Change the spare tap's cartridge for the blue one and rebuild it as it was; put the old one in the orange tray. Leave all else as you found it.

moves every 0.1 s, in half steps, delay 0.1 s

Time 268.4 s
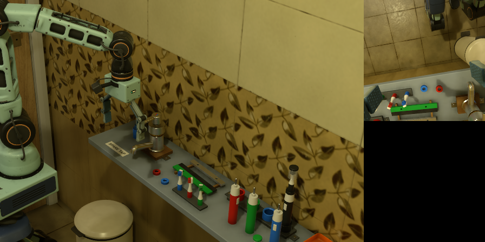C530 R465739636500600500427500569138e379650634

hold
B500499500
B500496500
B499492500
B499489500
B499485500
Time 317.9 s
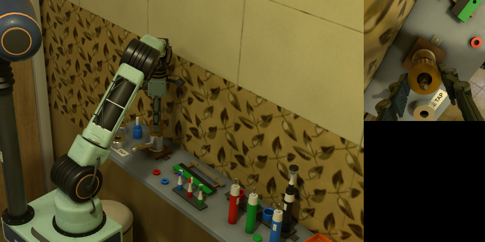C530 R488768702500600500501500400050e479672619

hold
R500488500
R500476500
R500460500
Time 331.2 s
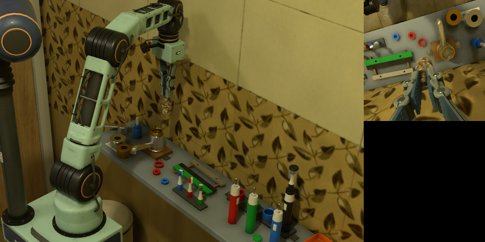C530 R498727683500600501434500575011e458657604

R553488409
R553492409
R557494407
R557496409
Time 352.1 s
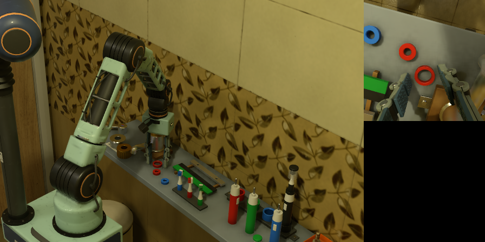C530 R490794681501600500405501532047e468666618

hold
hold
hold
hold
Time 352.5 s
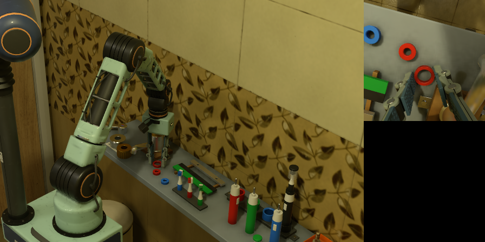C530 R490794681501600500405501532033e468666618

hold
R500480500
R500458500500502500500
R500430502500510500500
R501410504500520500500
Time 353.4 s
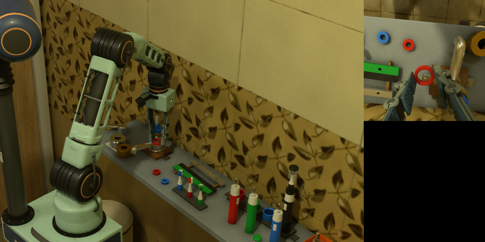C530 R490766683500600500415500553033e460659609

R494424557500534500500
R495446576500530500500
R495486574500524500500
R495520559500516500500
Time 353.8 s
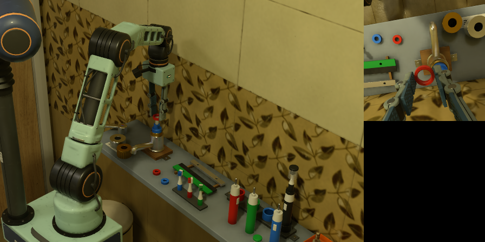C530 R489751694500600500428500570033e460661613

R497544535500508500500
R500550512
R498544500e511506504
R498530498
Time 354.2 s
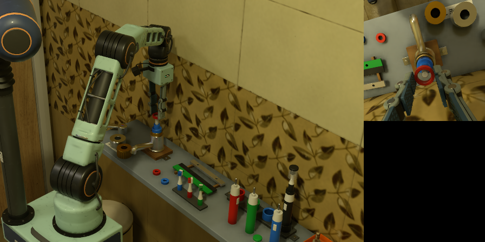C530 R488758702500600499434500575033e462667622

R500516500
hold
hold
hold
hold
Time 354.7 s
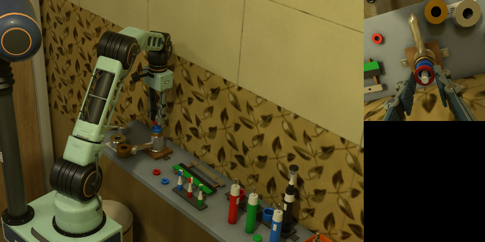C530 R488762702500600500434500575033e463667622

R500512502
R500526502
R500532502
R500524500
R500514500
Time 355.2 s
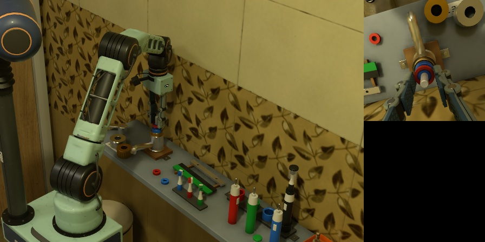C530 R488767703500600500434500575033e464668623

hold
hold
R500504498500502500515
hold
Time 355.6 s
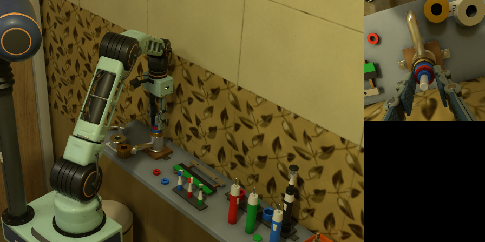C530 R488768703500600500434500575033e464668623

R500504500500500500500
hold
hold
hold
R500488500
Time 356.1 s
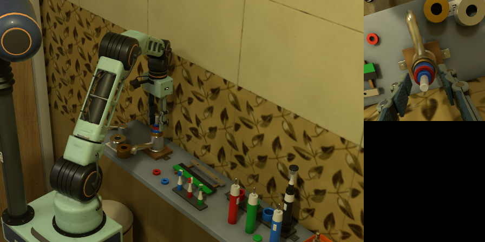C530 R488769703500600500434500575048e464668624

R500470500
R498448498500498500500
R496428499500494500500
R477432495500482500500
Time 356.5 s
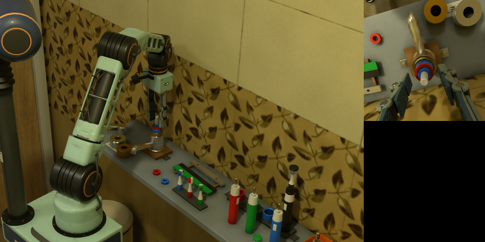C530 R488762702500600500434500575048e463667622

R446460488500460500500
R418492482500438500518
R410516479500420500500
R418540482500412500500
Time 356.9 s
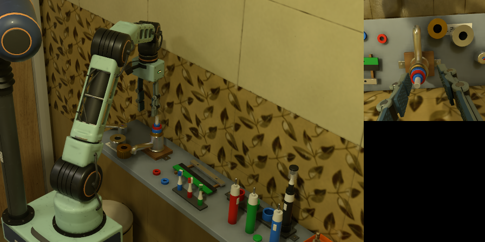C530 R477753700500600500415500553050e459663616

R429562484500408500500
R448578488500412500500
R464592491500416502500
R479586495500436502500
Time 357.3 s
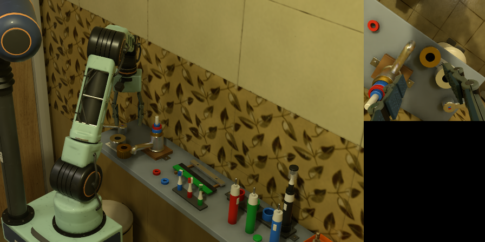C530 R462766696501600500401501489066e457662615

R492566497500460502500
R498538500500480500500
R500518500
hold
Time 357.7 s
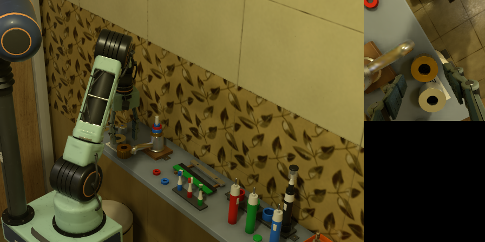C530 R460780696500600500410500456066e461665620

hold
hold
hold
R500510500
R500524500
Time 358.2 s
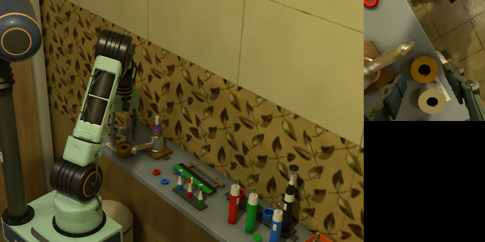C530 R460781696500600500410500456066e461666621

R500538500
R502542498
R502534500
R500522500
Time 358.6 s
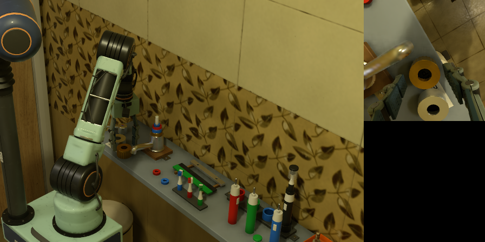C530 R460788696500600500410500456066e462668624

R500510500
hold
hold
R500500500500500502472
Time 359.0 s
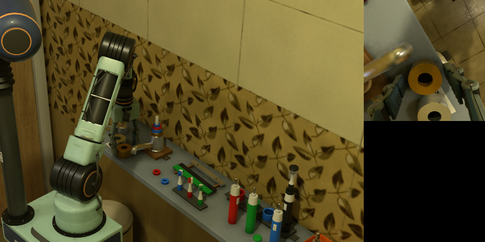C530 R460791696500600500410500456066e463669625

hold
R500500500500500500500
hold
hold
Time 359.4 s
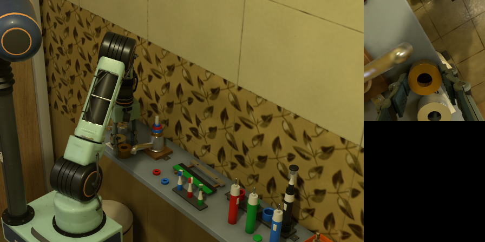C530 R460791696500600500410500456051e463669625

hold
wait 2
R500478500500498500500
R500452500500492500500
R504420501500474500500
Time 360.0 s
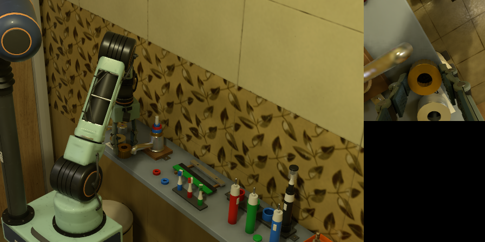C530 R460790696500600500410500455050e463668624

R508400503500454500500
R517388504500438500500
R525392504500428500500
R540398510500422500500
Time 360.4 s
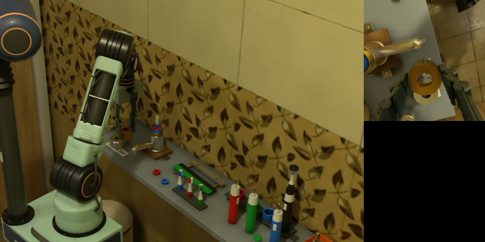C530 R462770696500600500428500430050e462663616

R557408514500420500500
R578430519502422500500
R590460521502430500500
R586494522500444500500
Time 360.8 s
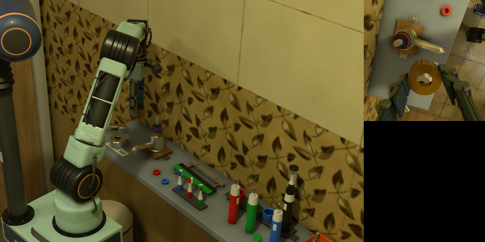C530 R473750699500600500479500402050e467663612

R567524516500460500500
R540558510502478498500
R512578502
R498572498
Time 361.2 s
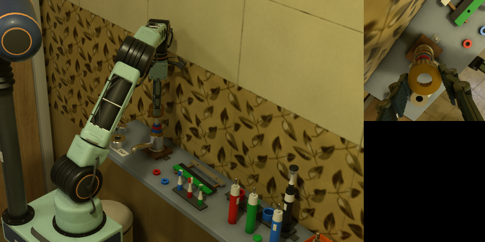C530 R488754702499600500510500401050e476669616

R496550501
R500526498500500500500
R500508500
hold
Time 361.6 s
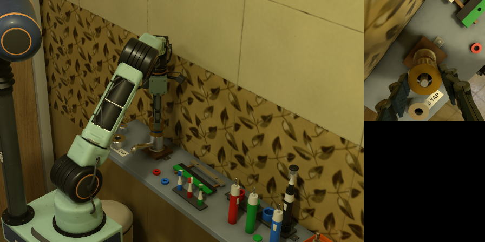C530 R488766702500600500511500401050e478671618

hold
R502508500
R502514500
R502516500
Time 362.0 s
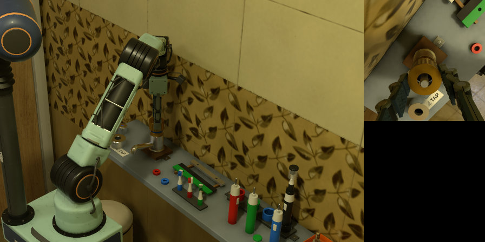C530 R488767702500600500511500401050e478671618

R500512500
R500508498
hold
hold
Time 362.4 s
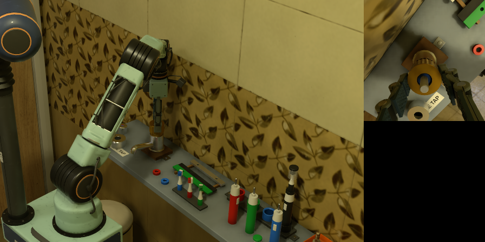C530 R488769702500600500511500401050e478672619

R500504500500508500500
R500504500500522500500e502502500
R500504500500558500500
R500504500500592500500
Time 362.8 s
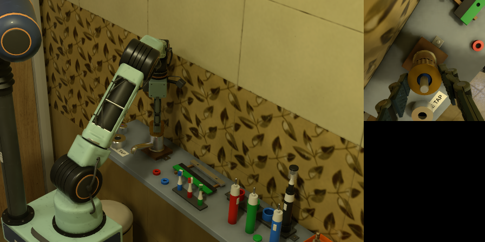C530 R488769702500600500498500400050e478672619

R500504500498612500500
R500504500498620500500
R500504500498622500500
R500504500498624502500
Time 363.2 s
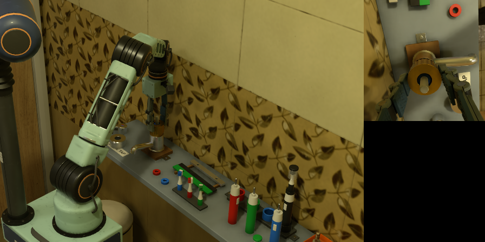C530 R488769702500600501426501433050e473670620

R502504500498622502500
R502504502498620502500
R502504502498622502500
R502504502498624500500
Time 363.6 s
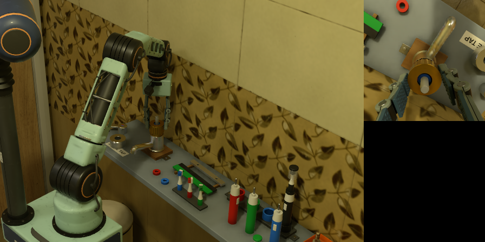C530 R488769702500600500401500517050e467669622

R504504499498622500500
R504504499498622500500
R504504499498622500500
R506504499498622500500
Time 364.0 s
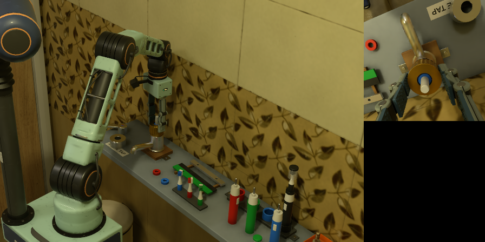C530 R488769702499600500462499592050e461668625

R506504499498622498500
R506504499498624498500
R506504497498622498500
R506504497496616499500
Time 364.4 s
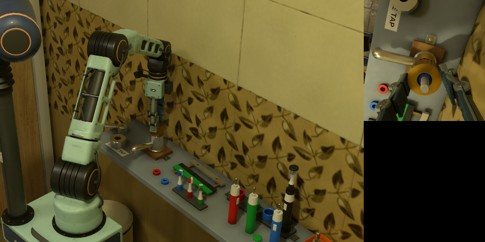C530 R488769703499600501539499592050e457668626

R506504497496598501500
R506504497496576501500
R506504497498544500500
R505504495498516500500
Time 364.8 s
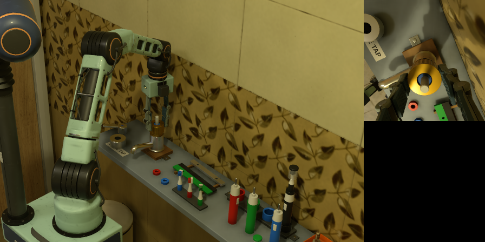C530 R488769703500600501587500550050e452668628

hold
hold
R503504495498500500515
R503504495498496500500
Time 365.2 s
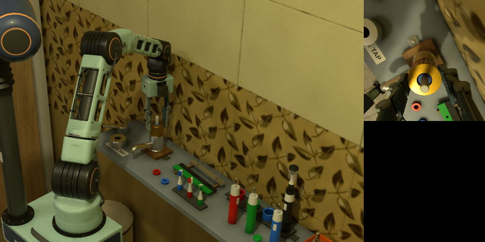C530 R488769703500600501588500547051e452668628

R500502500498490500500
R498500500500478500500
R500500500500444500500
R500500500500408500500
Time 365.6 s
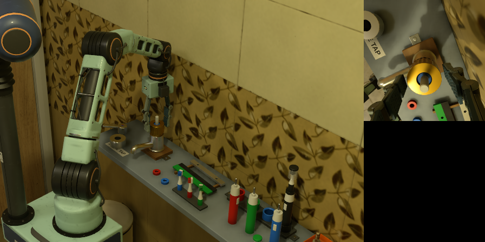C530 R488769702500600500581500559066e452669628

R498500502500388500500
R498498500502384500500
R500498500502380502500e532498485
R500500500500380502500
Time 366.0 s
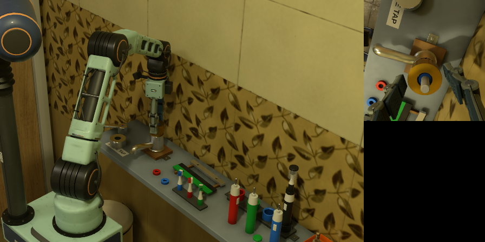C530 R488769702500600500511500599066e456668626

R502500500500380500500
R498500500502382500500
R500500500502380500500
R500500500500380500500
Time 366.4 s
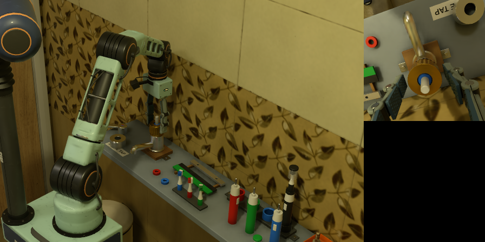C530 R488769702500600500429500571066e463668624

R500500500500380500500
R500500500500378500500
R500500500502380500500
R498500502502380500500
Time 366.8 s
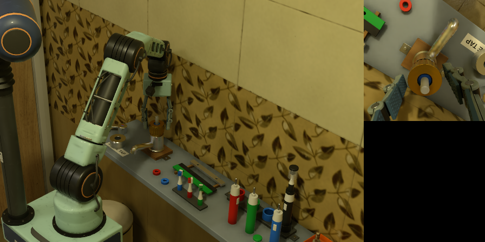C530 R488769702500600500401500488066e468669622

R500498500500382500500
R500500500500380500500
R500500500500380500500
R498500500500386500500
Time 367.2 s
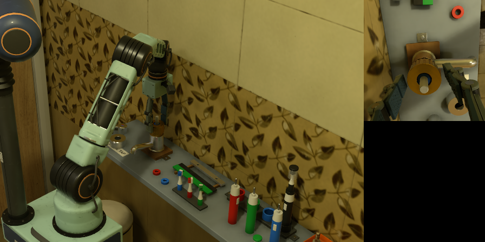C530 R488769702500600500457500410066e475671620

R500498500502404500500
R500500500502430500472
R500500500500462500500
hold
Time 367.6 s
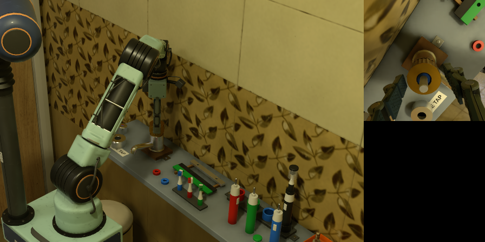C530 R488769702500600500508500400063e478672619

R502500500500506500500
R500500500500522500500
R500500500500556500500
R500500500500590500500
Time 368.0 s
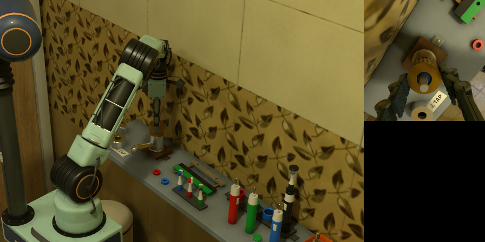C530 R488769702500600500490500401052e477672619

R502500500498608500500
R502500498498614500500
R502500498498616500500
R500500498498616500500
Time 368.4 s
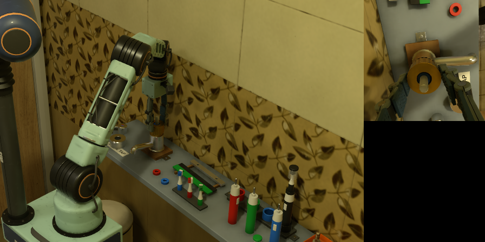C530 R488769702500600501427501432052e473670620

R500500498496616501500
R500500498496614503500
R499500496498614502500e485498508
R499500496498616502500
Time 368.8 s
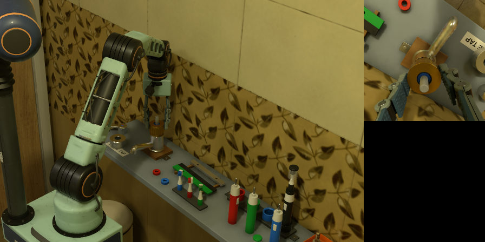C530 R488769703501600501401500512052e467669622

R499500496498616502500
R499500496498614502500
R499500496498616502500
R499500496498616502500
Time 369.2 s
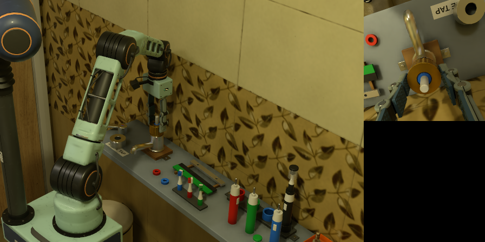C530 R488769703501600500445500583052e462668624

R500500498498616502500
R500500498498616500500
R500500498498616500500
R500500498498612500500
